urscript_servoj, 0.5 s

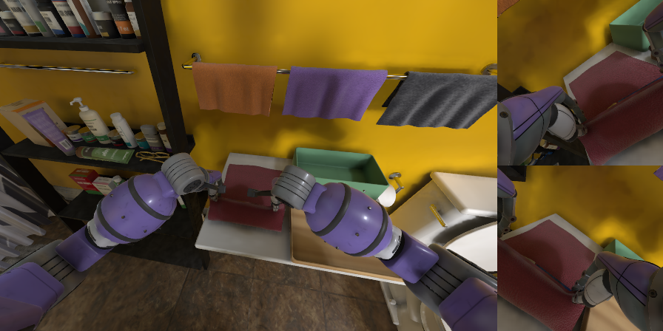R joints 71 25 -64 113 22 -95 66, 477 -26 68, -9 0 -100, 100 0 -9, 0, tips 14 35 126, 23 49 125, 6 51 125, -10 43 56. L joints 50 39 -33 120 25 -88 44, 475 173 67, -9 0 -100, -100 0 9, 0, tips 15 -41 124, 23 -56 124, 6 -53 125, -10 -43 56. Torso joints 410. Base. Head 9 45. Camera 174 13 534, 70 11 -70, 16 -99 0
servoj([1.2445, 0.4393, -1.1116, 1.9665, 0.3757, -1.6517, 1.1573]) # right
rq_move(255) # right
set_thumb([0.014, 0.035, 0.126]) # right
set_index([0.023, 0.049, 0.125]) # right
set_middle([0.006, 0.051, 0.125]) # right
set_ring([-0.010, 0.043, 0.056]) # right
servoj([0.8668, 0.6824, -0.5811, 2.0990, 0.4420, -1.5370, 0.7594]) # left
rq_move(255) # left
set_thumb([0.015, -0.041, 0.124]) # left
set_index([0.023, -0.056, 0.124]) # left
set_middle([0.006, -0.053, 0.125]) # left
set_ring([-0.010, -0.043, 0.056]) # left
set_torso([0.410])
set_base([0.000, 0.000, 0.0000])
set_head([0.1607, 0.7790])

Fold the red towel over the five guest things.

servoj([1.2846, 0.3889, -1.0644, 1.8000, 0.5233, -1.6486, 1.0681]) # right
set_thumb([0.016, 0.056, 0.118]) # right
set_index([0.021, 0.043, 0.122]) # right
set_middle([0.006, 0.044, 0.122]) # right
servoj([0.9742, 0.6166, -0.5992, 1.9280, 0.5458, -1.6133, 0.6870]) # left
set_thumb([0.017, -0.054, 0.119]) # left
set_index([0.022, -0.052, 0.123]) # left
set_middle([0.005, -0.046, 0.121]) # left
set_head([0.1631, 0.7789])
